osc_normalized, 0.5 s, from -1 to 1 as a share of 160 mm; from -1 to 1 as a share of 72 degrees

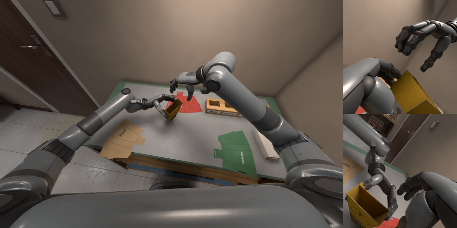R 521 -65 243, 9 11 -99, 57 81 14, 71, tips 17 3 124, 28 90 125, 6 91 125, -17 91 121. L 502 -23 163, -54 -81 -23, -77 59 -26, 82, tips 17 9 123, 28 -93 125, 6 -86 125, -16 -83 121. Base. Camera 123 -3 630, 59 -2 -81, -4 -100 0

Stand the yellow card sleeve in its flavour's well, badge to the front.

[-0.038, 0.164, -0.014, 0.000, 0.000, 0.000, -0.48, 0.000, 0.000, 0.000, 0.000, 0.000, 0.000, 0.000, 0.000, 0.000, 0.000, 0.000, 0.000, 0.178, -0.008, 0.017, 0.019, 0.177, 0.158, -0.41, 0.000, 0.000, 0.000, 0.000, 0.000, 0.000, 0.000, 0.000, 0.000, 0.000, 0.000, 0.000, 0.000, 0.000, 0.000]
